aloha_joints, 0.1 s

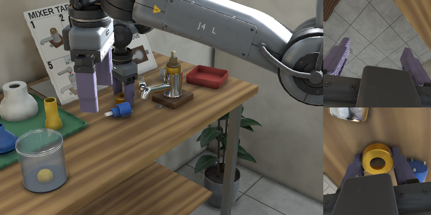R joints 27 13 0 28 -20 -54 146, 490 -369 870, 0 0 -100, -70 71 0, 52. L joints 4 -2 -18 105 -3 -109 20, 427 114 1134, 0 0 -100, 0 -100 0, 94. Torso joints 745. Base. Camera 238 740 1453, 11 -87 -48, -99 -12 0
[0.069, -0.038, -0.309, 1.832, -0.048, -1.909, 0.357, 1.00, 0.474, 0.227, -0.008, 0.483, -0.355, -0.938, 2.553, 0.56, 0.745, 0.000, 0.000, 0.000]

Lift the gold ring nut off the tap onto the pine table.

[0.069, -0.039, -0.308, 1.832, -0.048, -1.910, 0.356, 1.00, 0.505, 0.224, -0.024, 0.419, -0.331, -0.901, 2.531, 0.45, 0.745, 0.000, 0.000, 0.000]
